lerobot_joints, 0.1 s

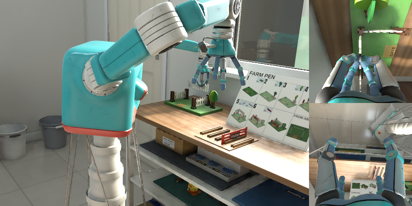R joints 115 78 -80 109 120 -99 -33, 399 -272 337, 0 0 -100, 0 100 0, 126, tips 0 -73 123, 72 0 123, 0 72 123, -72 0 123. L joints 74 90 -82 66 -73 79 -103, 455 635 131, 1 0 -100, -7 -100 0, 3, tips 0 8 122, 9 0 123, 0 -9 122, -8 0 122. Torso joints 351. Base. Camera 239 -1216 524, -3 96 -27, 100 4 2
{"right_j1.pos": 114.6, "right_j2.pos": 77.6, "right_j3.pos": -80.0, "right_j4.pos": 108.8, "right_j5.pos": 120.2, "right_j6.pos": -98.6, "right_j7.pos": -32.8, "right_grip.pos": 100, "right_thumb_x.pos": 0.0, "right_thumb_y.pos": -72.6, "right_thumb_z.pos": 123.2, "right_index_x.pos": 72.4, "right_index_y.pos": 0.0, "right_index_z.pos": 123.3, "right_middle_x.pos": 0.0, "right_middle_y.pos": 72.4, "right_middle_z.pos": 123.3, "right_ring_x.pos": -72.4, "right_ring_y.pos": 0.0, "right_ring_z.pos": 123.3, "left_j1.pos": 73.7, "left_j2.pos": 89.7, "left_j3.pos": -82.1, "left_j4.pos": 66.1, "left_j5.pos": -73.3, "left_j6.pos": 79.1, "left_j7.pos": -103.0, "left_grip.pos": 3, "left_thumb_x.pos": 0.0, "left_thumb_y.pos": 7.8, "left_thumb_z.pos": 122.5, "left_index_x.pos": 8.9, "left_index_y.pos": 0.0, "left_index_z.pos": 122.8, "left_middle_x.pos": 0.0, "left_middle_y.pos": -9.1, "left_middle_z.pos": 122.0, "left_ring_x.pos": -8.1, "left_ring_y.pos": 0.0, "left_ring_z.pos": 122.4, "t1.pos": 350.5, "forward.pos": 0.0, "left.pos": 0.0, "turn_left.pos": 0.0}

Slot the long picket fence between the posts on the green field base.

{"right_j1.pos": 114.6, "right_j2.pos": 77.6, "right_j3.pos": -80.0, "right_j4.pos": 108.8, "right_j5.pos": 120.2, "right_j6.pos": -98.6, "right_j7.pos": -32.8, "right_grip.pos": 100, "right_thumb_x.pos": 0.0, "right_thumb_y.pos": -72.5, "right_thumb_z.pos": 123.2, "right_index_x.pos": 72.3, "right_index_y.pos": 0.0, "right_index_z.pos": 123.3, "right_middle_x.pos": 0.0, "right_middle_y.pos": 72.3, "right_middle_z.pos": 123.3, "right_ring_x.pos": -72.3, "right_ring_y.pos": 0.0, "right_ring_z.pos": 123.3, "left_j1.pos": 73.2, "left_j2.pos": 89.8, "left_j3.pos": -82.1, "left_j4.pos": 66.4, "left_j5.pos": -73.2, "left_j6.pos": 78.5, "left_j7.pos": -102.9, "left_grip.pos": 0, "left_thumb_x.pos": 1.0, "left_thumb_y.pos": -7.2, "left_thumb_z.pos": 112.5, "left_index_x.pos": -14.1, "left_index_y.pos": 2.0, "left_index_z.pos": 106.8, "left_middle_x.pos": 2.0, "left_middle_y.pos": 11.9, "left_middle_z.pos": 108.0, "left_ring_x.pos": 13.9, "left_ring_y.pos": 2.0, "left_ring_z.pos": 106.4, "t1.pos": 350.5, "forward.pos": 0.0, "left.pos": 0.0, "turn_left.pos": 0.0}
